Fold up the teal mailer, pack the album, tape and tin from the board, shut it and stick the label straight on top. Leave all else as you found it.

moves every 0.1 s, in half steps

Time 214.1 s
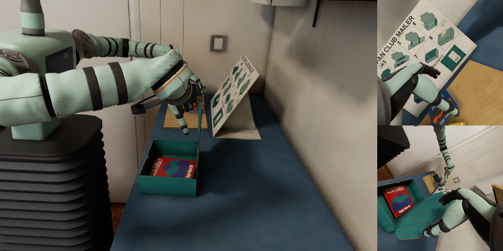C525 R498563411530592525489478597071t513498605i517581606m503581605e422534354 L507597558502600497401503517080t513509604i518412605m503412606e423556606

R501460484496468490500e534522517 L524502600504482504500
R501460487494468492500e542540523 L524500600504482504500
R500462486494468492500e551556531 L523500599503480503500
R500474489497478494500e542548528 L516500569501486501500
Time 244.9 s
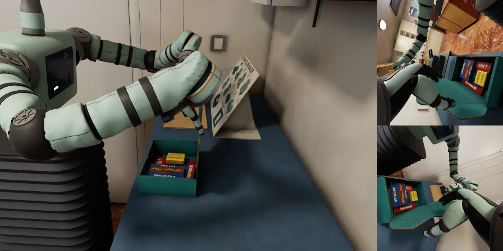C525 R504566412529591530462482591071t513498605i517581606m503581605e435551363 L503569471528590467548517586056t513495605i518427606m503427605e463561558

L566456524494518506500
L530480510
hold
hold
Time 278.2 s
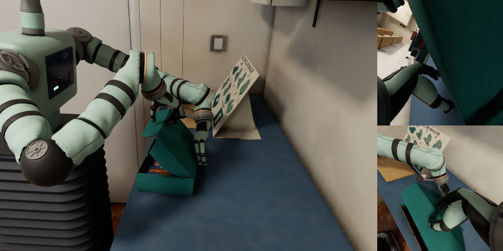C525 R482578443473591531594518531036t512515604i518564605m503564605e434567367 L514614449519597488516509598070t513502604i517419606m503419605e462570531

hold
L496494501
hold
hold
hold
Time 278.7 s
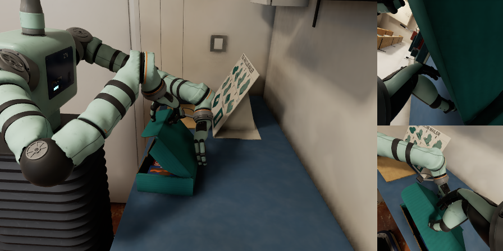C525 R482578443473591531594517531036t512515604i518564605m503564605e434567367 L514614449519597488516509598070t513502604i517419606m503419605e462570531

R483516506499500490500 L493496504
R467532507499500479500 L489496506
R462538507497500472500e456560496
R460538508496500467500e451566501
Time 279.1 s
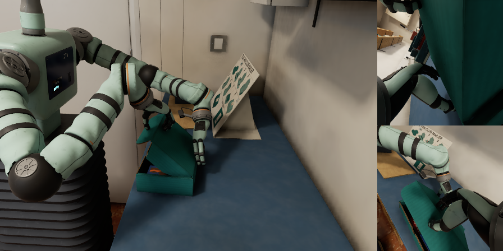C525 R477586444489595530595502530036t512515604i518564605m503564605e428575366 L513614450519597488516509598070t513502604i517419606m503419605e462571532

R462538507496500467500e443568503
R469536506497500466500
R480526503504498470500
R490512501510496476500
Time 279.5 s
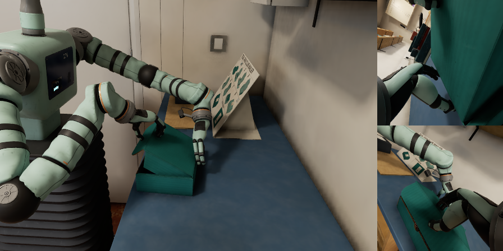C525 R472592444511594531593479531037t512515604i518564605m503564605e414589367 L513614450519597488516509598070t513502604i517419606m503419605e462571532

R497506500513494479500 Li501500499
R500506500516494479500
R503508500518492479500 Li501499499
R507510499520490477500t500500501
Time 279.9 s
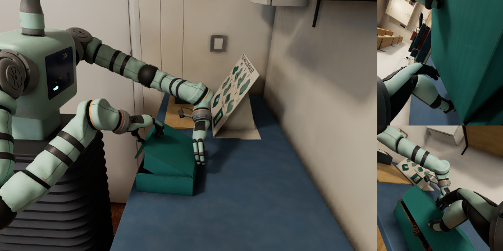C525 R473594444523587543586461532037t513514604i518564605m503564605e401597368 L513614450519597488516509598069t513502604i518420605m503419605e462571532

R511510497514492483500
R514510497510496490500
R516510499510496493500t499503500
R513508499510494493500t498503499 Li501498500
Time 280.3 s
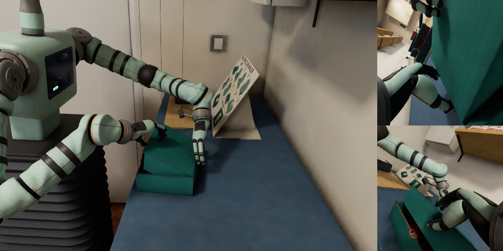C525 R476596444528581551581452532039t515512605i518564605m503564605e394599368 L513614450519597488516509598069t513502604i518420605m503419605e462571532

R507506499514488489500t497504499
R504508499520484486500t496504499
R500510500508494486500t496505500
R496514501493506487500 Li501499500
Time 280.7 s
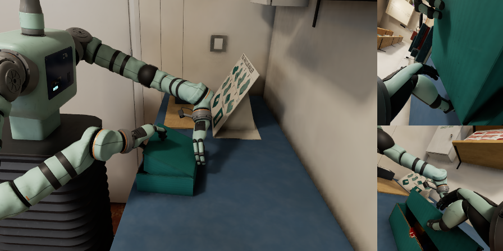C525 R476598443532575558574442533037t515514605i518564605m503564605e390598366 L513614450519597488516509598070t513502604i518419605m503419605e462571532

R492518506487510487500t495504500
R490520507487510487500 Li501499500
R490518507487512490500t495502499 Li501500500
R492516506484512496500 Li501500501
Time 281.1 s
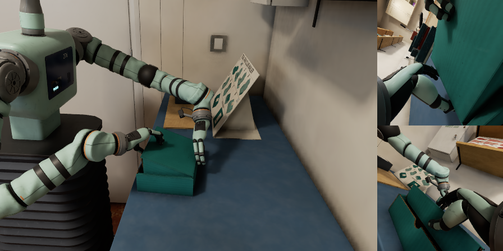C525 R474602444543577547573439533037t513515605i518564605m503565605e383605374 L513614450519597488516509598070t513502604i517419605m503419605e462571532

R493510507480514506500 L499486501
R494506508477518514500 L501474501
R494504508477518517500m500499500 L503468503i501501500
R496504507480514517500m500498500 L503468503
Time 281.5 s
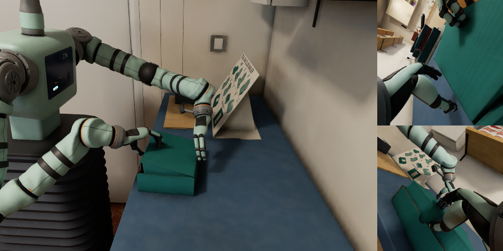C525 R473604444540587529582452532038t510514604i518564605m503566605e384611383 L513609450519597488516509598070t513502604i518419606m503419605e463568532

R496506504482510516500 L504468501i499501499
R496506504483508517500t500503500m500497500 L503468500
R496506504484508518500e537510528 L503468500
R496508504484506518500t501500500m500497499 L501468501
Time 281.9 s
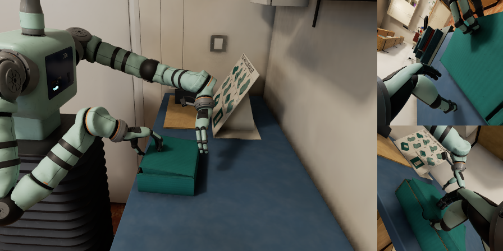C525 R472606444530594516589466531033t510519604i518564605m503565606e391613389 L515602450519597488516509598069t513502604i518420605m503419605e464565532

R497510506486504517500t502498500m500496499 L501470501
R499512507486504517500t502496501 L503470500
R499514504487504516500t503494502 L504468501
R499516504490502513500t504492502 L504470501
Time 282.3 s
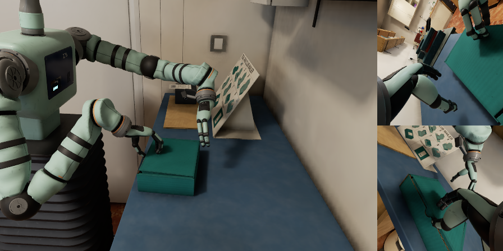C525 R471607445520598506593479531028t509523603i518564605m503564605e399614394 L515596450519597488516509598070t513502604i517420605m503419605e465562531

Rt505489502 L501482501
Rt506487502
R500514503501500501500t507485503m500499500
Rt508484503
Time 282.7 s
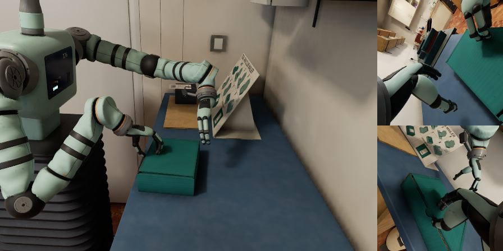C525 R471608445518598504593482531028t509523603i518564605m503562605e400614395 L516595450519597488516509598070t513502604i517420605m503419605e466561531

Rt509482502
Rt510481502m500501500
Rt511480502m500502500 L501498499
R499500501t499500500
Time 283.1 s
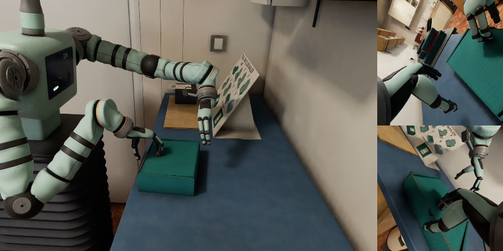C525 R471609445517598504593482531046t519505605i518563605m503563604e399614395 L516595449519597488516509598070t513502604i517420605m503419605e466560531

Rt495508499i500501500m500503501
hold
Rm500502501
Rt499503500 L499498501
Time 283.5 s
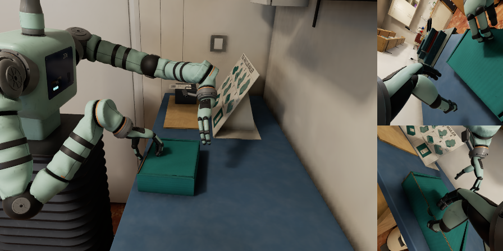C525 R471609445518598504593482531038t513513604i518564605m503564605e399614395 L516595449519597488516509598070t513502604i517420605m503419605e466560531

R503486497499496501500 L493492524503506500500t500492500i500507500m500506500
R507464490496490504500m500502501 L483482565510516501500t500487500i500513500m500512500
R516456482494482508500 L476476595514522500500t499493500i500507500m500512500
R523466472492474511500m500499500 L472476605516526501500t499494500i500506500m500505500
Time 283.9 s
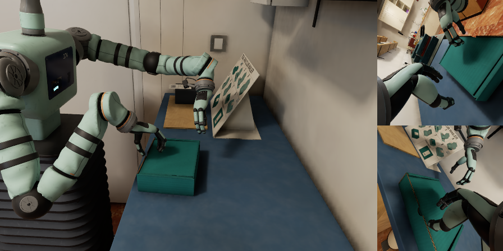C525 R474603441513599503591487541037t513515604i518564605m503565606e406612393 L513592464519598493528502596050t513492604i517429605m503431605e466560541

R524476465492470511500 L472478605516526501500t500496500i500503500e500476571
R524478462492470511500 L473480603517526500500t501484499i500511500m500503500e496476569
R525478460490470513500 L470484603517526500500t500497500i500502500m500501500
R527480462489468511500 L470486603517526500500t500502500i500499500m500502500
